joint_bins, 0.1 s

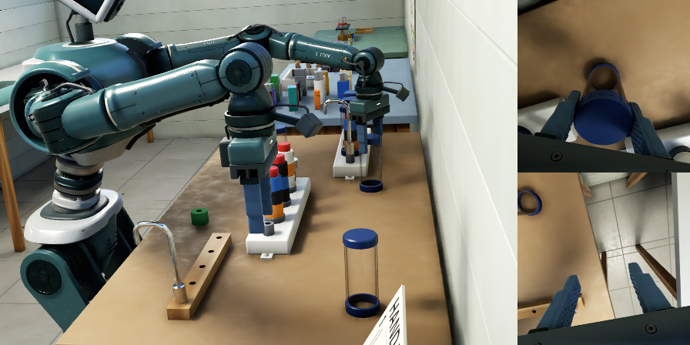R joints 103 61 -88 56 -92 104 -6, 503 -538 237, 2 0 -100, 1 -100 0, 58. L joints 98 21 -115 45 -69 81 -10, 627 240 115, -1 1 -100, -51 -86 -1, 55. Torso joints 417. Base. Camera 694 -1429 588, -20 93 -30, 98 18 -8

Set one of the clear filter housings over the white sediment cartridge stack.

128 129 128 129 128 128 128 135 135 131 129 136 128 132 132 110 128 128 128 128
